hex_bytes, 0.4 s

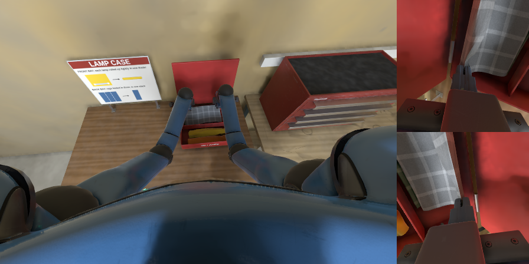R 127 712 572, -5 92 38, -10 -38 92, 2. L -73 710 551, -4 92 38, 9 38 -92, 2. Base. Head -6 63. Camera 834, 0 89 46, 100 0 0

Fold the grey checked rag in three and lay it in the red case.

7FD8458A3822809801F8F8017BB89E7E5801800F9A800800800800800
